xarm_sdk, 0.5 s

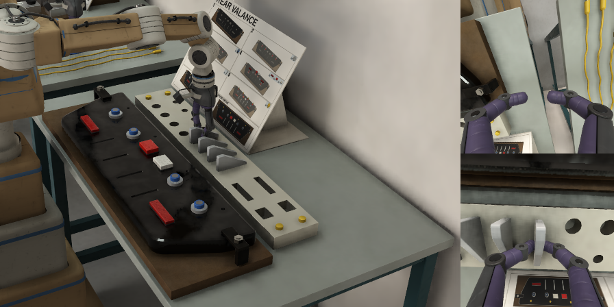R 511 -196 38, 0 0 -100, 0 100 0, 5, tips 0 -9 145, 0 12 146. L 338 300 140, 0 0 -100, 17 98 0, 26, tips 0 22 130, 0 -21 130. Base. Camera -308 -1707 1031, 44 73 -52, 87 -50 4
right.set_servo_cartesian([511.2, -196.2, 38.2, -179.8, 0.0, -179.9])
right.set_gripper_position(34)
right.move_thumb(0.0, -9.4, 145.0)
right.move_index(0.0, 12.2, 145.9)
left.set_servo_cartesian([338.3, 300.2, 140.2, 180.0, 0.1, 170.0])
left.set_gripper_position(175)
left.move_thumb(0.0, 21.7, 129.7)
left.move_index(0.0, -20.9, 130.4)
base.move(0.0, 0.0, 0.0)

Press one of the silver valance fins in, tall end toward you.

right.set_servo_cartesian([476.9, -187.2, 100.9, -180.4, -0.1, -180.2])
right.set_gripper_position(0)
right.move_thumb(0.0, 18.4, 128.1)
right.move_index(0.0, -29.0, 116.6)
left.set_servo_cartesian([338.3, 300.3, 140.3, 179.9, 0.1, 170.0])
left.move_thumb(0.0, 21.9, 129.7)
left.move_index(0.0, -21.2, 130.5)
base.move(0.0, 0.3, 0.0)
